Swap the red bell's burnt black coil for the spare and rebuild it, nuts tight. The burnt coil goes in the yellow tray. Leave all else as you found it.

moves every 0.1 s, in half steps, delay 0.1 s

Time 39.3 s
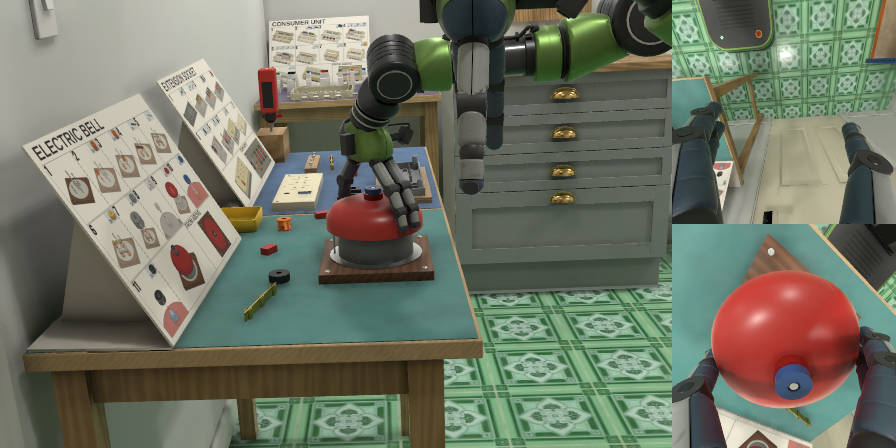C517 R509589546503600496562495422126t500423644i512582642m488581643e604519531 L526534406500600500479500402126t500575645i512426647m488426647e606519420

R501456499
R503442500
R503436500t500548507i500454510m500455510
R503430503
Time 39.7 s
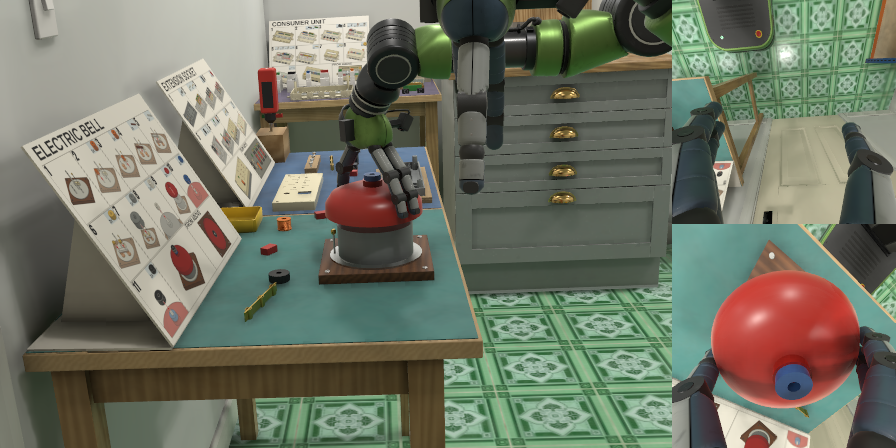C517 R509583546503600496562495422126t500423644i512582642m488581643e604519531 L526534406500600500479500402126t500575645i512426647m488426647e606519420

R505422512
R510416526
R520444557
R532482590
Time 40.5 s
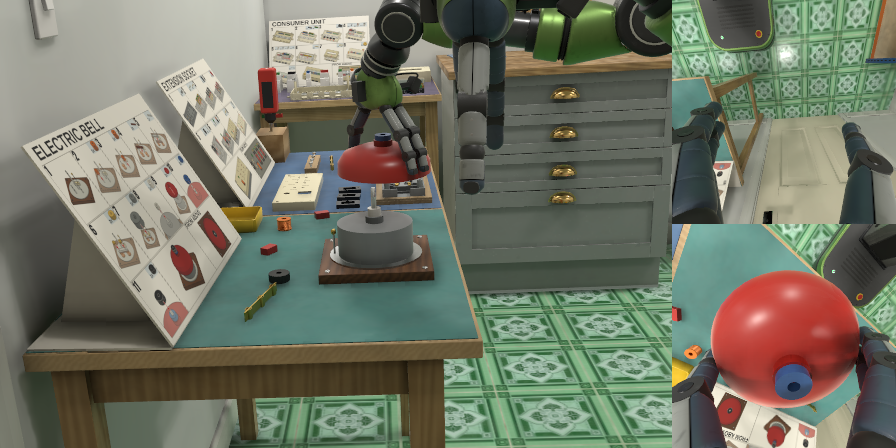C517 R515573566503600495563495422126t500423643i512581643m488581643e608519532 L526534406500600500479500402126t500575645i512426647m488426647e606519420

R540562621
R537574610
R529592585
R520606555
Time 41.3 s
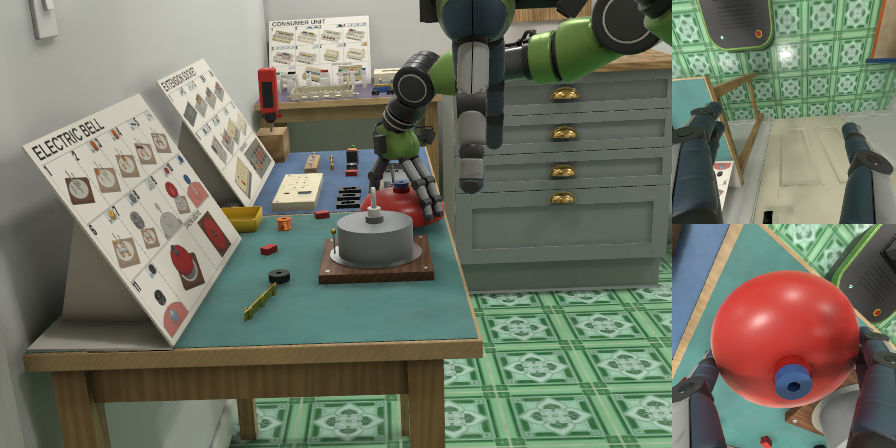C517 R523600590503600496563495422126t500423643i512581643m488581643e604519537 L526534406500600500479500402126t500575645i512426647m488426647e606519420

R503524497
hold
hold
hold
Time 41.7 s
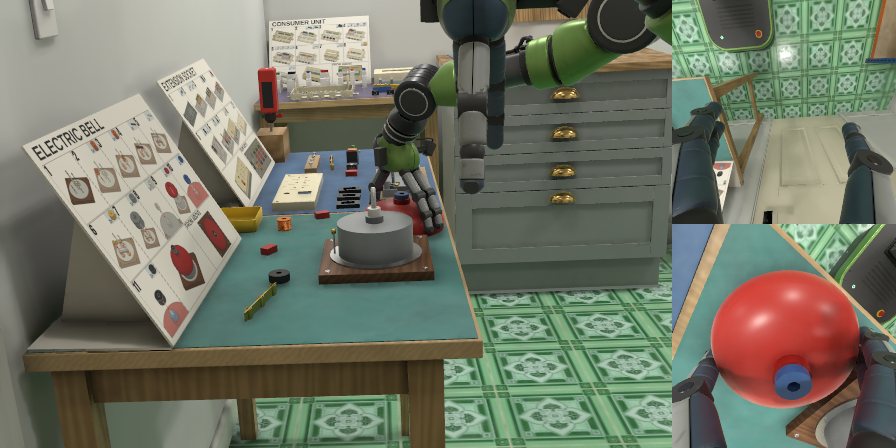C517 R523604590503600496563495422126t500423643i512581643m488581643e602518537 L526534406500600500479500402126t500575645i512426647m488426647e606519420

hold
Rt500535508i500464510m500466509
Rt500511504i500488505m500489505
Rt500499500i500501500m500501500
Rt500498500i500502499m500502499
R501502499t500497500i500503498m500503498
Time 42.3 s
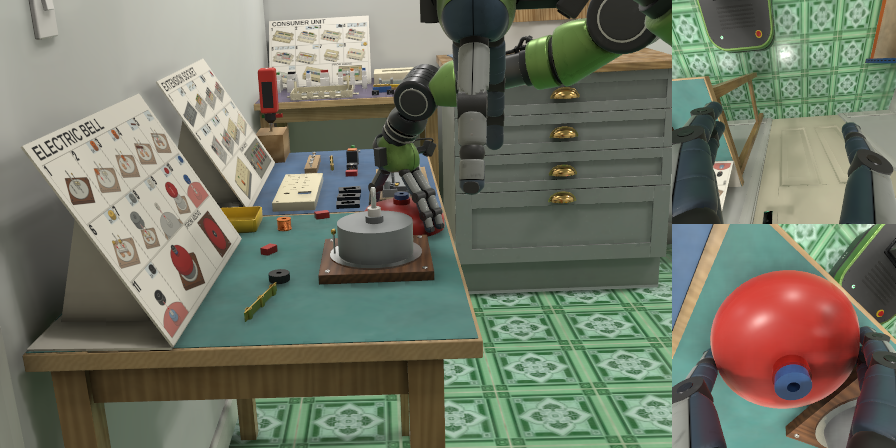C517 R523604590503600496563495422126t500421643i512583642m488583642e602518538 L526534406500600500479500402126t500575645i512426647m488426647e606519420

Rt500497499i500503497m500503497
Rt500487491i500511491m500510491
Rt500484487i500512491m500511491
Rt500485488i500507495m500507495
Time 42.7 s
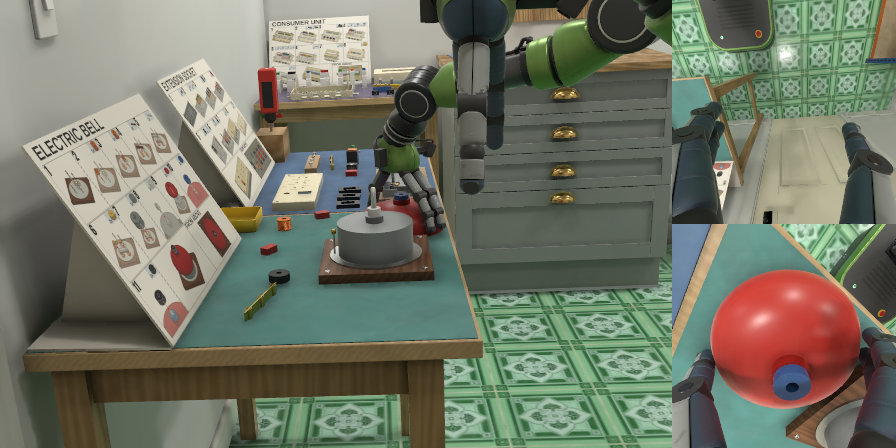C517 R522604590503600496563495422126t500416641i512587639m488586640e602518537 L526534406500600500479500402126t500575645i512426647m488426647e606519420

Rt500495496i500500499m500502499
R503496500t500501501
R503486500t500502501i500498501
R503474500m500499500
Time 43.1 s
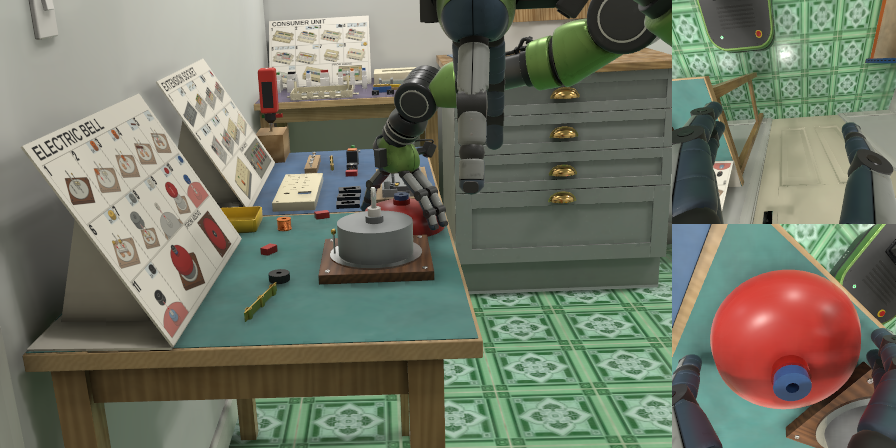C517 R523604590503600496563495422126t500405632i512592635m488593635e602518537 L526534406500600500479500402126t500575645i512426647m488426647e606519420

R501454499
R501440499
R501438499
R503448500
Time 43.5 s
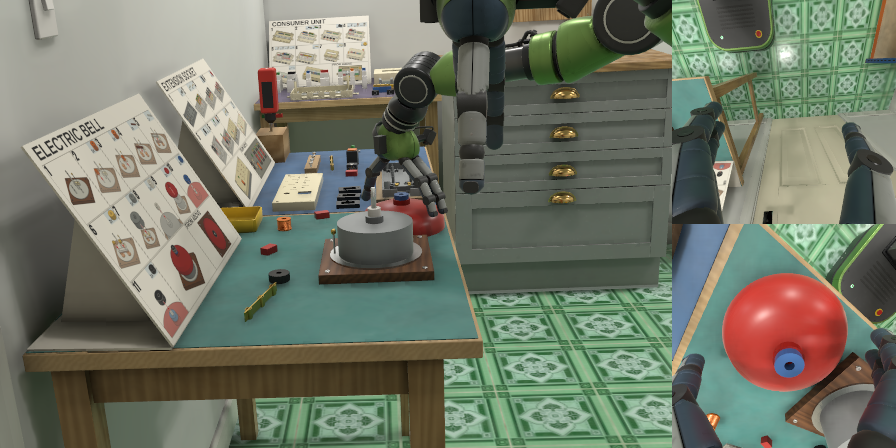C517 R523597590503600496563495422126t500407633i512592635m488592635e604519536 L526534406500600500479500402126t500575645i512426647m488426647e606519420

R501466499
hold
hold
hold
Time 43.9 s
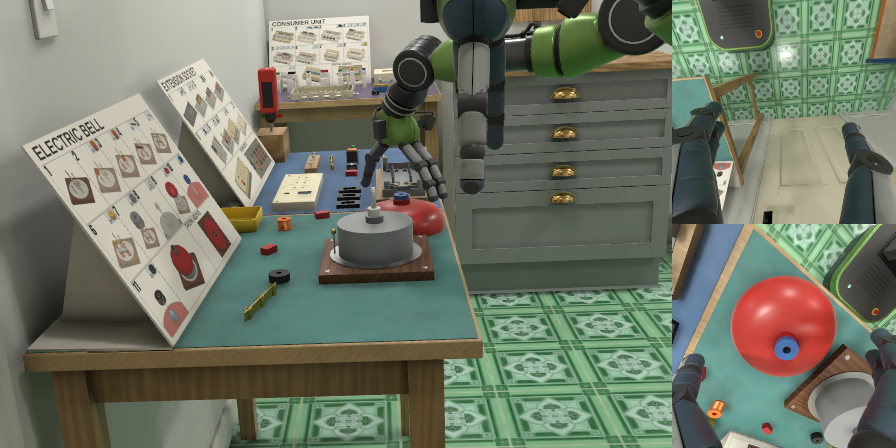C517 R523592590503600496563495422126t500407633i512592635m488592635e605519536 L526534406500600500479500402126t500575645i512426647m488426647e606519420

hold
R498494486t500508506i500491506m500492506
R491488467t500512509i500488509m500488509
R483480437501500501500i500488508
R475472408t500510507i500489508m500488508
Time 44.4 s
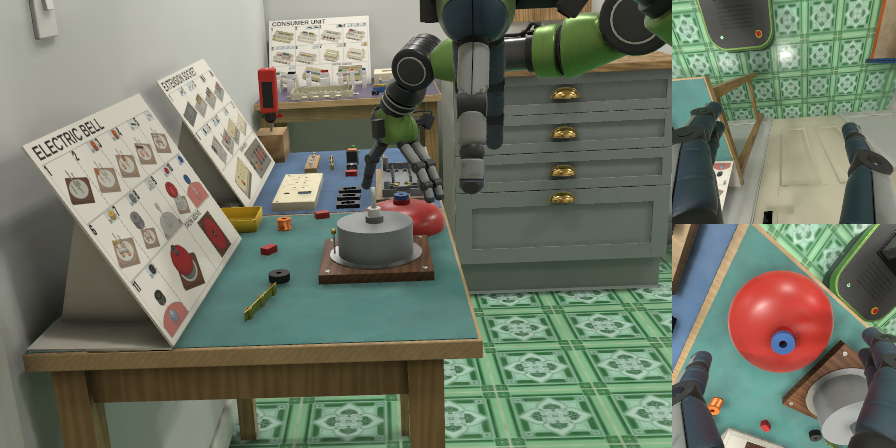C517 R522591587503600496563495422126t500415639i512585640m488585640e606519535 L526534406500600500479500402126t500575645i512426647m488426647e606519420

R469466390503500503500t500504502i500496502m500496502
R465462377503500503500t500519507i500485506m500484506
R464460373503500503500t500505502i500494502m500495502
R463462371503502503500t500519506i500484505m500484505
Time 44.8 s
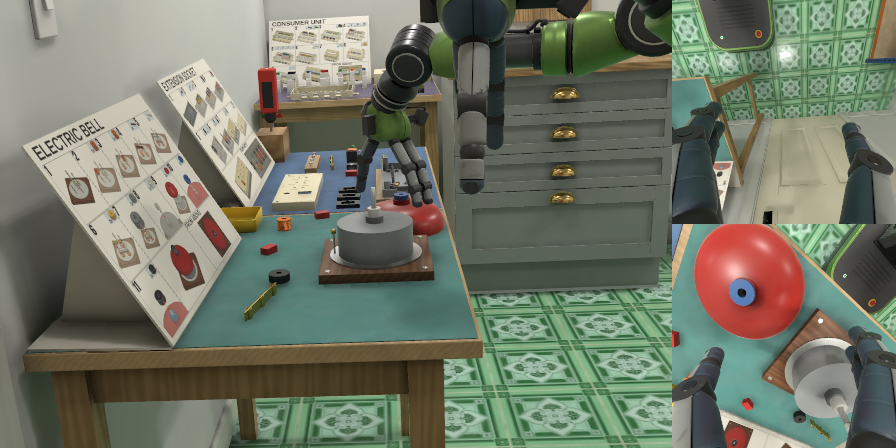C517 R517587573502600498563497422126t500423644i512576645m488576645e609519532 L526534406500600500479500402126t500575645i512426647m488426647e606519420

R463468374503502503500t500494498i500504499m500504499
R465482383
R475516411
R485550446
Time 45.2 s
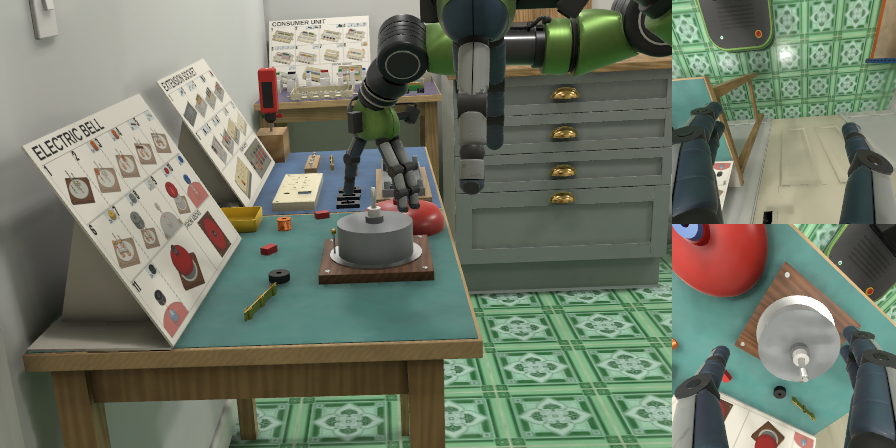C517 R510581550500600500562500422126t500427646i512573647m488573647e608519531 L526534406500600500479500402126t500575645i512426647m488426647e606519420

R495566474
R500558492
R501536499
R503518500
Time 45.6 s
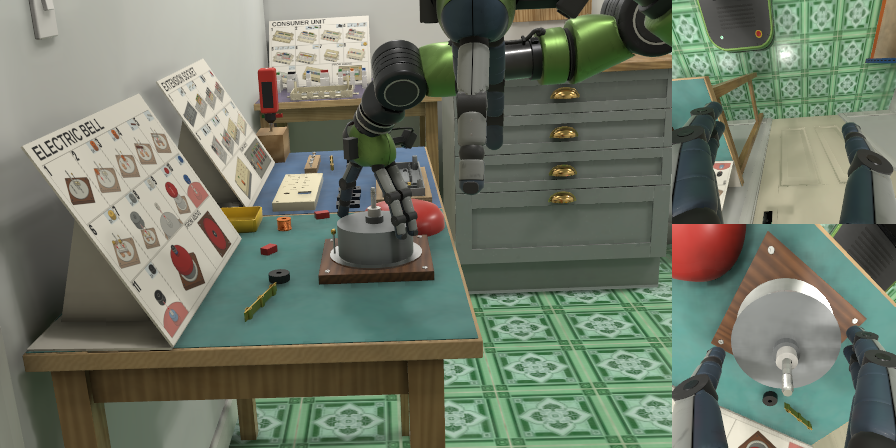C517 R509591545500600500562500422126t500424645i512575646m488575646e605519531 L526534406500600500479500402126t500575645i512426647m488426647e606519420

R503506500501500501500
hold
hold
hold
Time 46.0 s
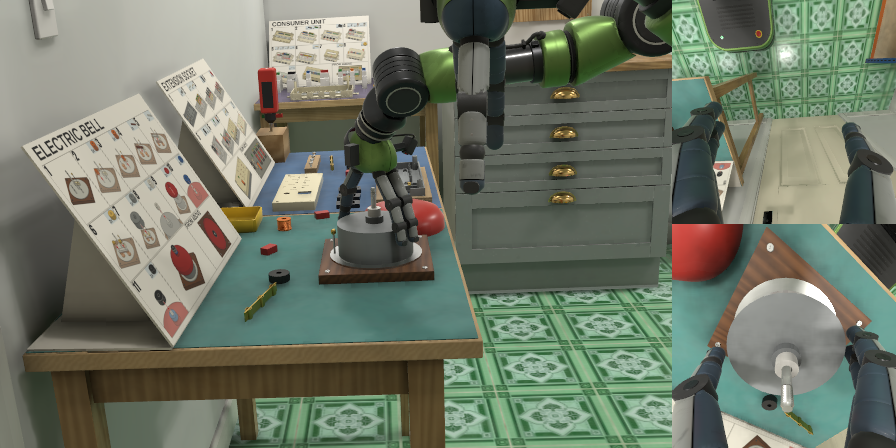C517 R509592545500600500562500422126t500424645i512575646m488575646e605519531 L526534406500600500479500402126t500575645i512426647m488426647e606519420

Rt500510500i500491500m500492500
Rt500514500i500488500m500488500
Rt500513500i500488500m500488500
Rt500502500i500499500m500499500
Rt500508503i500494502m500494502
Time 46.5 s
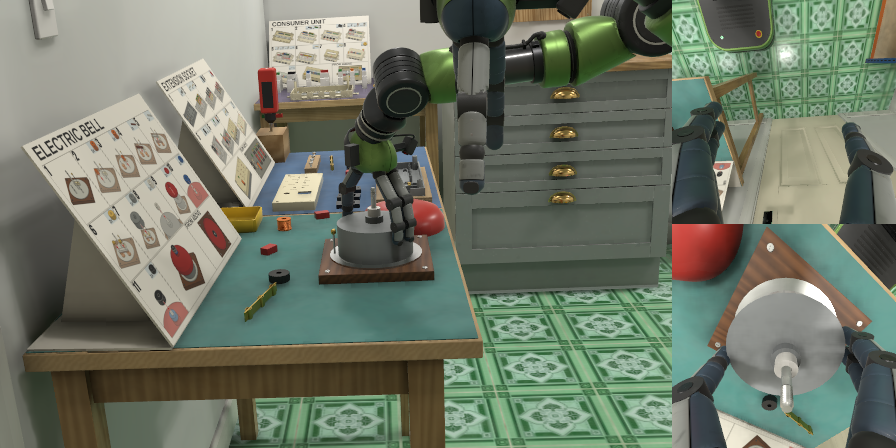C517 R509592545500600500562500422114t500435645i512565647m488565647e605519531 L526534406500600500479500402126t500575645i512426647m488426647e606519420

Rt500518503i500487503m500487503
Rt500525503i500481503m500481503
hold
R500490500t500523501i500479502m500479502
R500474500
R500452500
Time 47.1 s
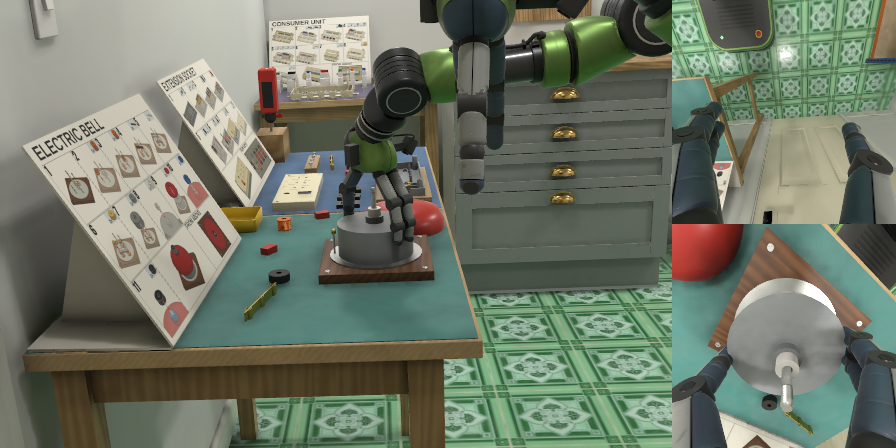C517 R509592545500600500562500422109t500438646i512564647m488564647e605519531 L526534406500600500479500402126t500575645i512426647m488426647e606519420

R503432500t500523502
R503420500
R503414500
R503414500
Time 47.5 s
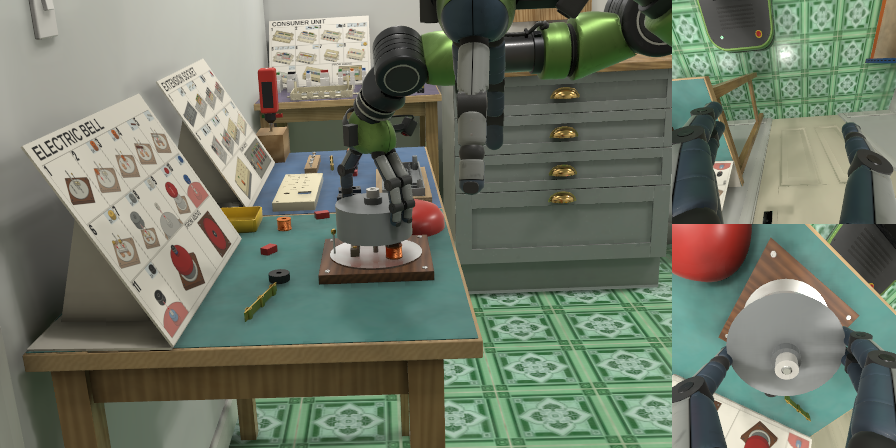C517 R509583545499600500562501422108t500438646i512564647m488564647e606519531 L526534406500600500479500402126t500575645i512426647m488426647e606519420

R501414499
R502418490
R501424472
R501444445
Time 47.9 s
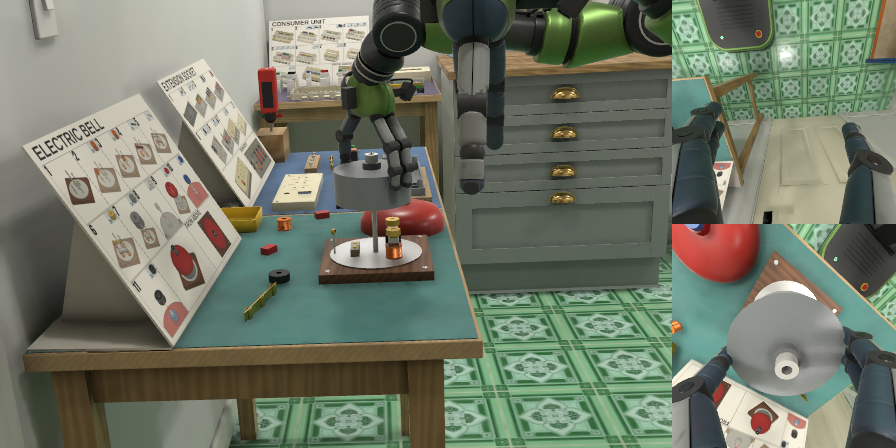C517 R509571545499600500562501422108t500438646i512564647m488564647e607519531 L526534406500600500479500402126t500575645i512426647m488426647e606519420

R498476415
R497504391
R497520375499498499500
R497530372
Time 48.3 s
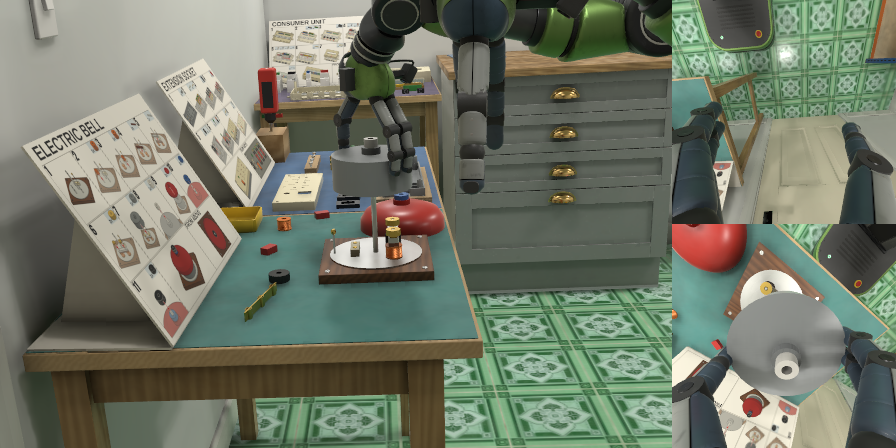C517 R509563536500600500562501422108t500438646i512564647m488564647e605519530 L526534406500600500479500402126t500575645i512426647m488426647e606519420

R498536371
R499554387
R499578411
R499600443
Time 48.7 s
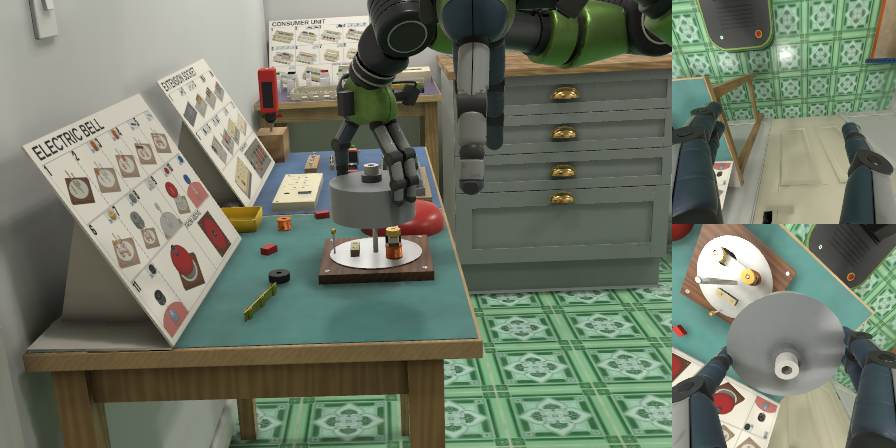C517 R508569516500600501563500422108t500438646i512564647m488564647e601518526 L526534406500600500479500402126t500575645i512426647m488426647e606519420

R501614472
R503606489
R503588497
R503564500
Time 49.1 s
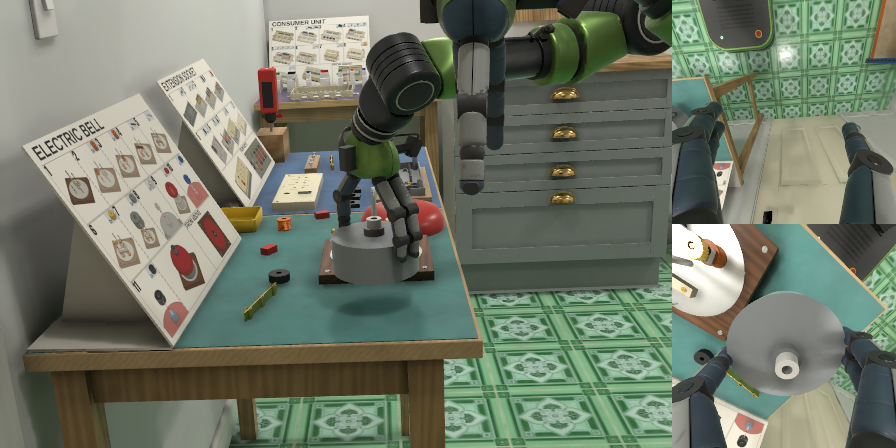C517 R508587506501600500563500422108t500438646i512564647m488564647e598518524 L526534406500600500479500402126t500575645i512426647m488426647e606519420

R503546500
R504530502
R501516501
hold
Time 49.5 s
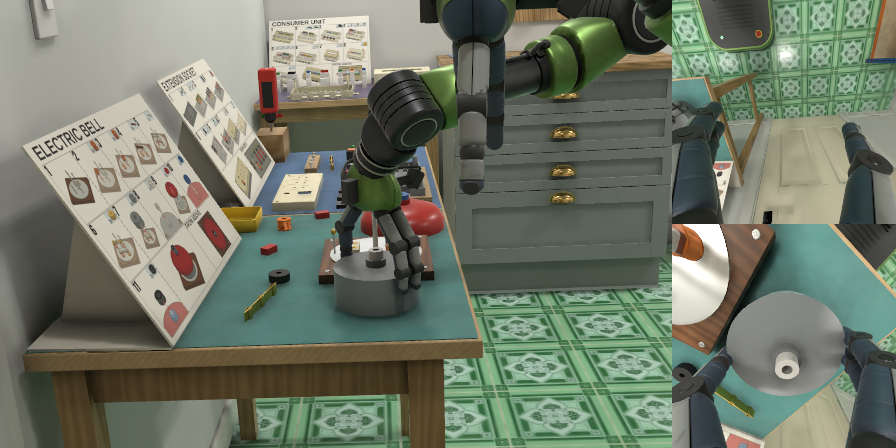C517 R508596506500600500563500422108t500438646i512564647m488564647e596517523 L526534406500600500479500402126t500575645i512426647m488426647e606519420

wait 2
Rt500518502i500485502m500485502
Rt500506501i500495501m500495501
Rt500499500i500501500m500501500
Rt500498500i500502500m500502500
Rt500497500i500503500m500503500
Rt500496500i500504500m500504500
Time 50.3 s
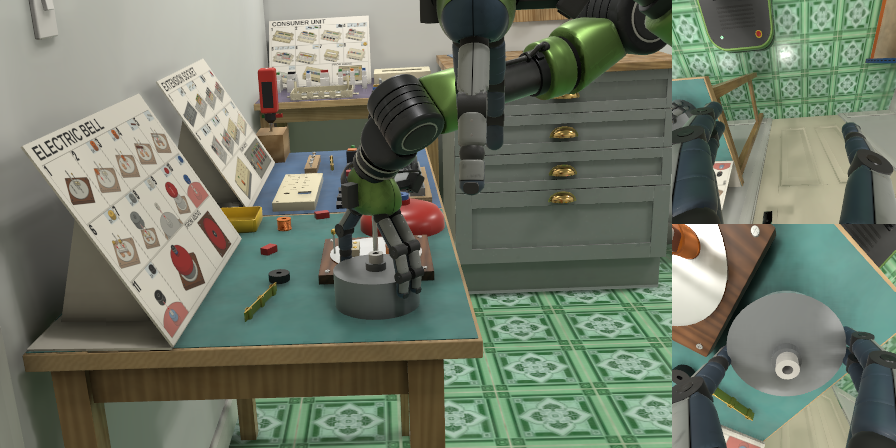C517 R508597506500600500563500422112t500437645i512566647m488566647e596517523 L526534406500600500479500402126t500575645i512426647m488426647e606519420

Rt500488500i500509499m500509499
Ri500507500m500507500
Rm500504500
hold
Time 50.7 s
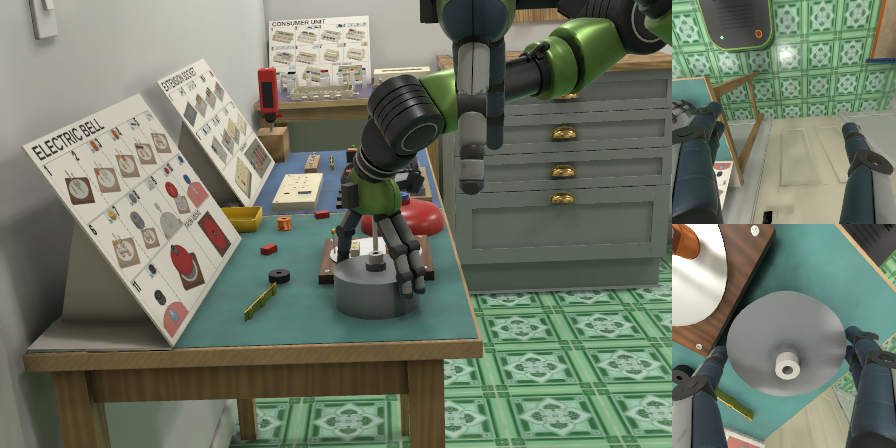C517 R508597506500600500563500422126t500426645i512574646m488574646e596517523 L526534406500600500479500402126t500575645i512426647m488426647e606519420

R503496500
R503484500
R503470500
R501460501
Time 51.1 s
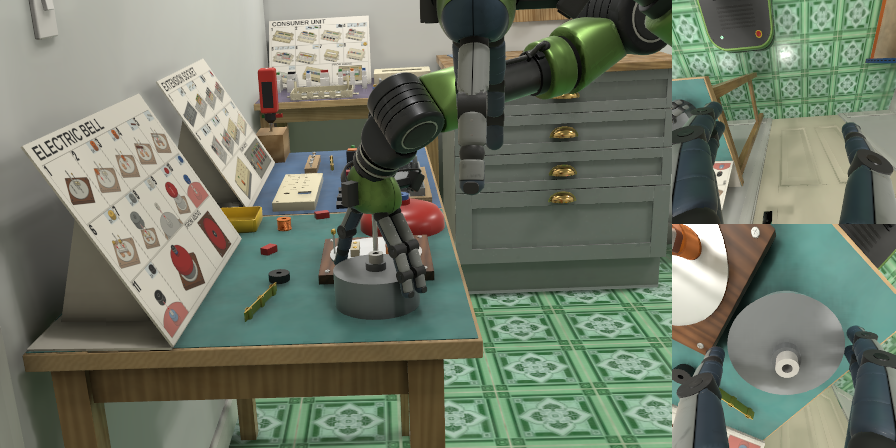C517 R508596506500600500563500422126t500423645i512575646m488575646e596517523 L526534406500600500479500402126t500575645i512426647m488426647e606519420

R501456501
R503468500
R503482500
hold
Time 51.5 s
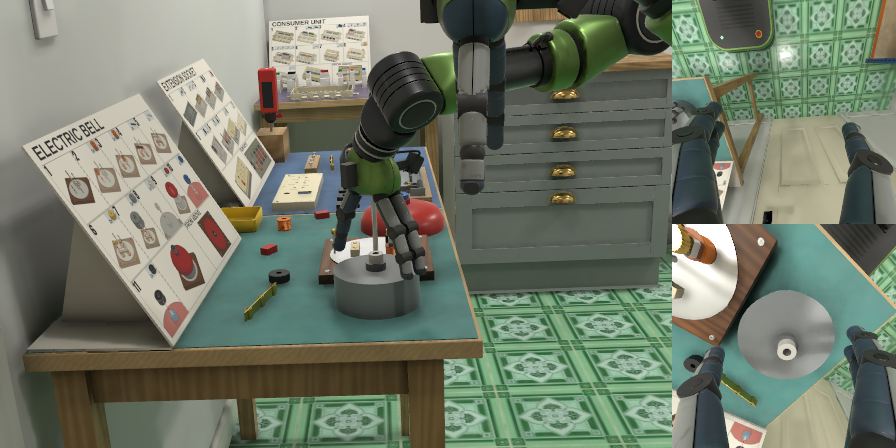C517 R508590506500600500563500422126t500423645i512575646m488575646e598518524 L526534406500600500479500402126t500575645i512426647m488426647e606519420

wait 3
R501498501
hold
hold
R504484504t500510500i500490500m500491500
R511470509500502500500t500513500i500487500m500487500
R532462525500508500500t500512500m500488500
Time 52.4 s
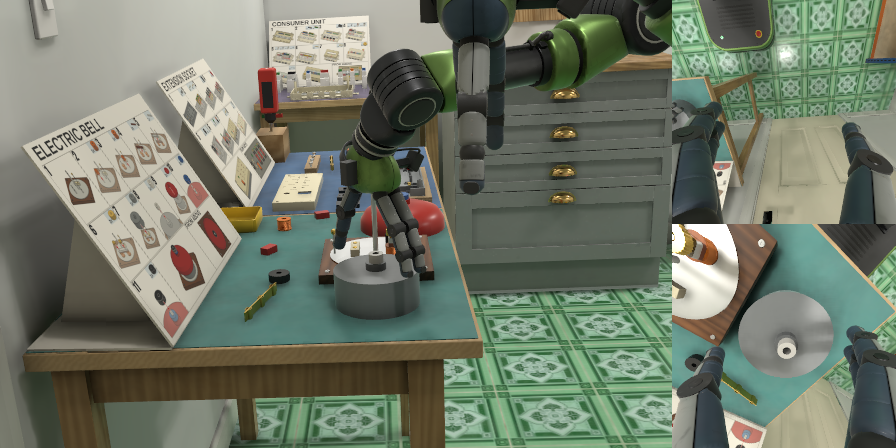C517 R508589506500600500563500422126t500425646i512573647m488573647e598518524 L526534406500600500479500402126t500575645i512426647m488426647e606519420

R556464543500516500500t500511500i500489500m500489500
R581474564500522500500t500512500i500489500m500488500
R593484580500528500500t500511500i500488500m500488500
R585492598500532500500t500511500i500489500m500488500
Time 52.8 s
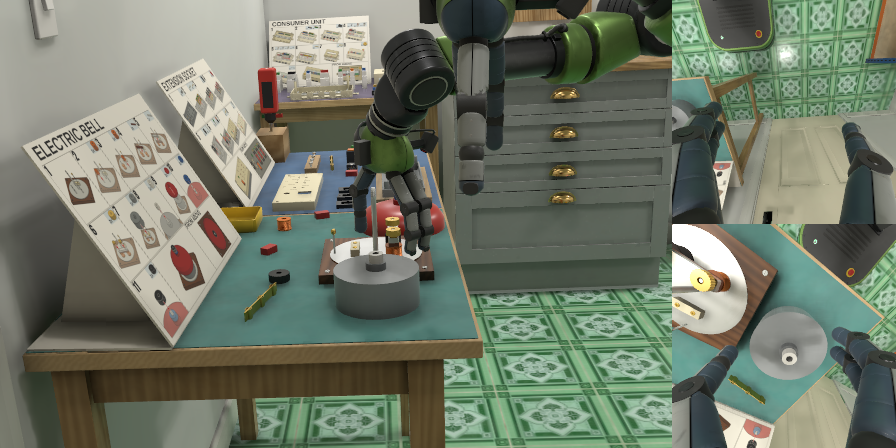C517 R515584512500600500558500418099t500441646i512558647m488557647e605519527 L526534406500600500479500402126t500575645i512426647m488426647e606519420

R566496613500536500500t500511500i500489500m500488500
R526496623500536500500t500511500i500488500m500488500
R492496624501536499500t500511500i500488500m500488500
R463496619503532500500t500511500i500488500m500488500
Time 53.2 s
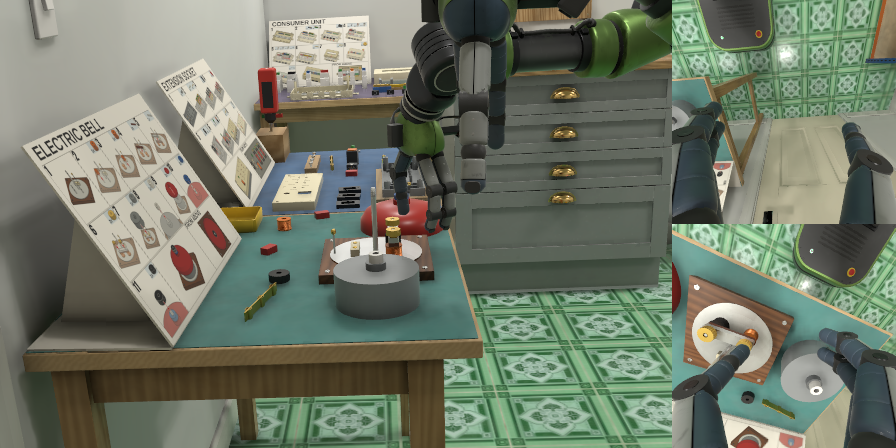C517 R526583529500600499541499409072t500454646i512544647m488543647e617519531 L527534406500600500479500402126t500575645i512426647m488426647e606519420

R452496610503528500500t500512500i500488500m500488500
R454498589503522500500t500512500i500488500m500488500
R466496567501518501500t500512500i500488500m500489500
R480496540t500510497i500492498m500492498
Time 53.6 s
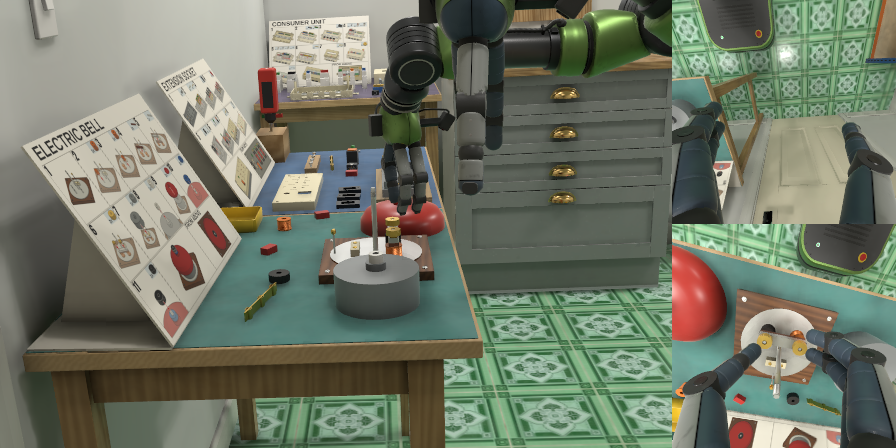C517 R520582545500600499527499404049t500466646i512532647m488531647e610519531 L526534406500600500479500402126t500575645i512426647m488426647e606519420

Rt500503500i500497500m500497500
Rt500509497i500493498m500494498
Rt500519494i500486496m500486496
Rt500504499i500497499m500497499
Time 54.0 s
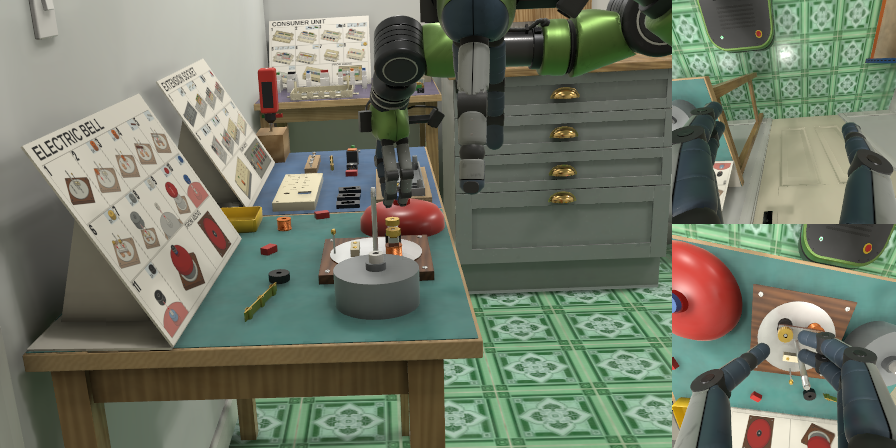C517 R517582552499600500521500402029t500476645i512523646m488522646e607519531 L526534406500600500479500402126t500575645i512426647m488426647e606519420

R501500499t500494503i500504502m500504502
Rt500488504i500508503
hold
R503500497
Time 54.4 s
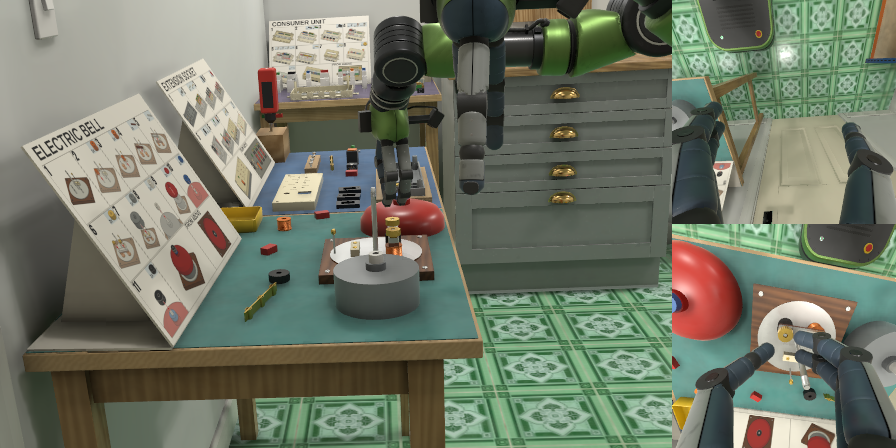C517 R516582551499600500521500402024t500479645i512521646m488520646e607519531 L526534406500600500479500402126t500575645i512426647m488426647e606519420

hold
hold
hold
hold
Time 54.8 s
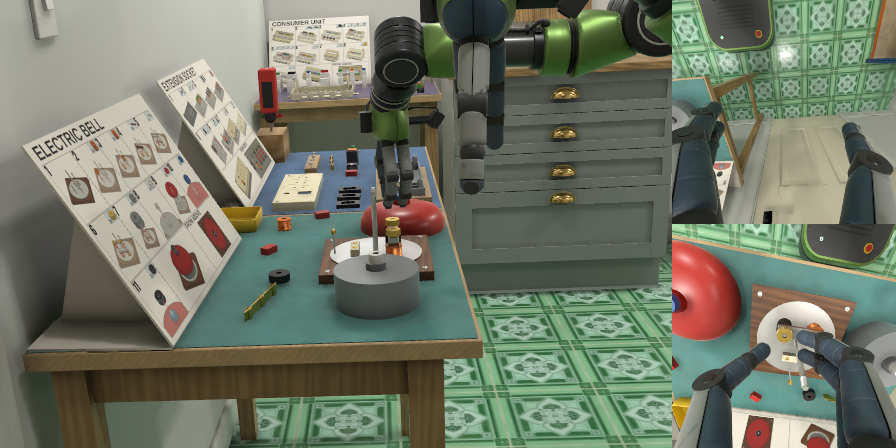C517 R517582551499600500521500402029t500476645i512522647m488522647e607519531 L526534406500600500479500402126t500575645i512426647m488426647e606519420

R507500513500502500500
R512500527500506500500
R518502546500510500500
R518502549500514500500
R508504517500516500500
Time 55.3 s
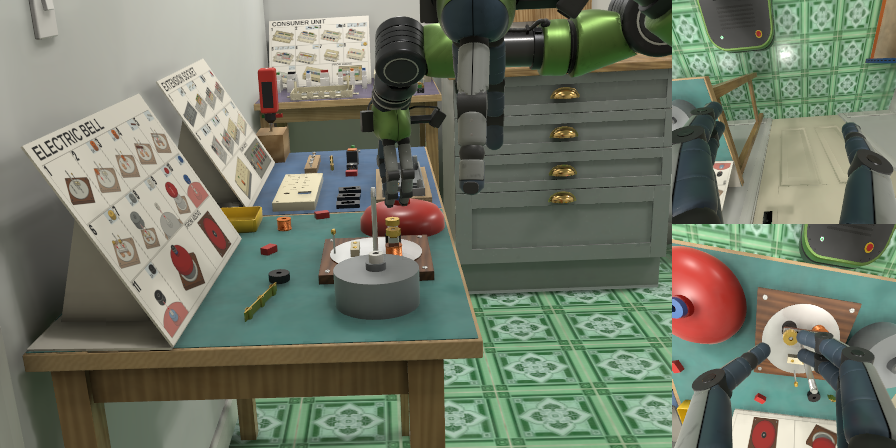C517 R518582554500600500519500402029t500476645i512522647m488522647e607519531 L526534406500600500479500402126t500575645i512426647m488426647e606519420

R494506479500516500500
R486518456501514499500
R488530457501510499500
R491538473
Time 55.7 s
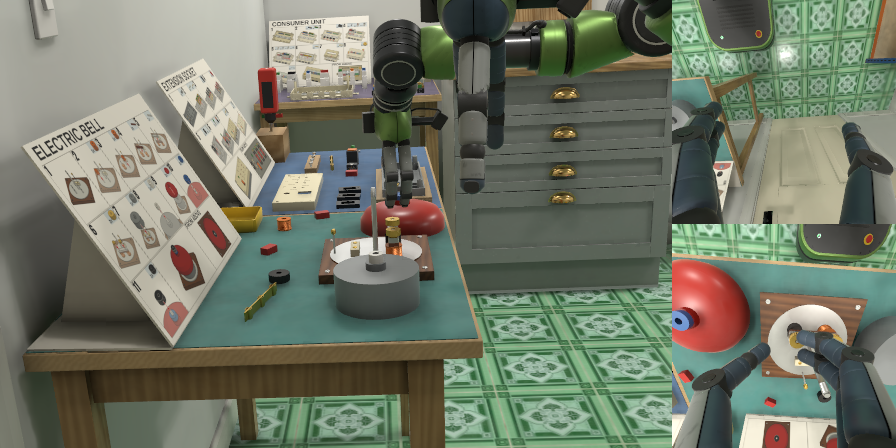C517 R518583556500600500511500401029t500476645i512522647m488522647e606519531 L526534406500600500479500402126t500575645i512426647m488426647e606519420

R499538487
R502526496
R503512500
hold
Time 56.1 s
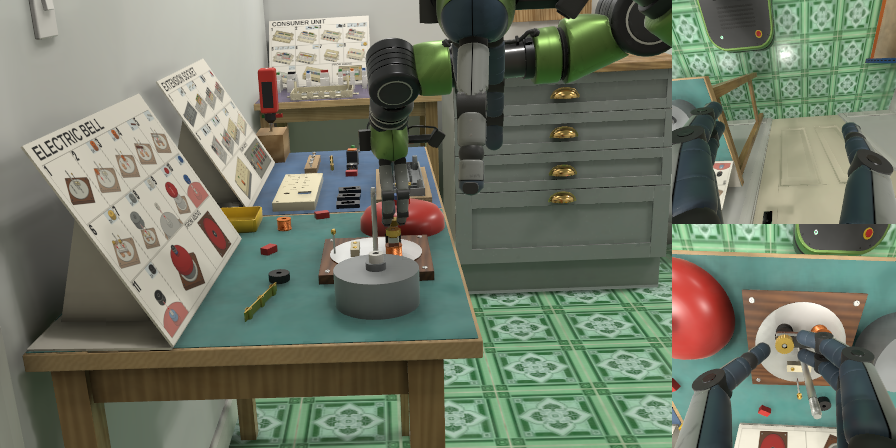C517 R517590551500600500508500400029t500476645i512522647m488522647e603519531 L526534406500600500479500402126t500575645i512426647m488426647e606519420

hold
hold
hold
R500498500
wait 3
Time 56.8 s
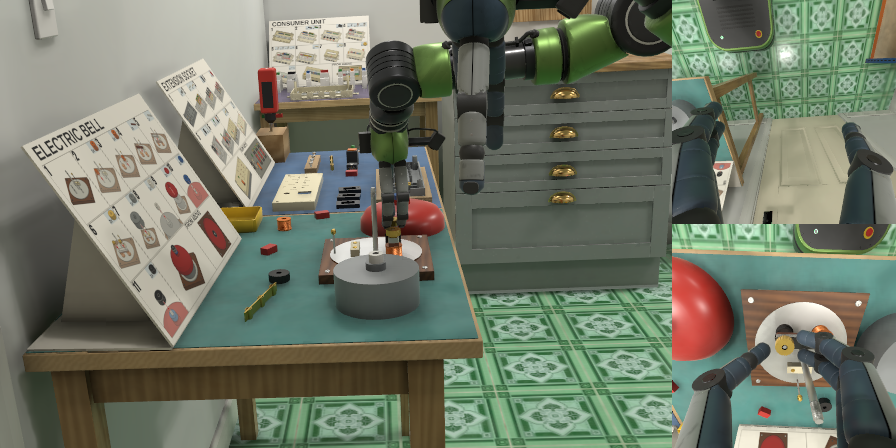C517 R516590551500600500508500400029t500476645i512522647m488522647e603519531 L526534406500600500479500402126t500575645i512426647m488426647e606519420

Rt500504500i500496500m500495500
Ri500495500
Rt500504500i500495500m500495500
R501498501t500504500i500495500m500495500
Rt500504500i500495500m500495500
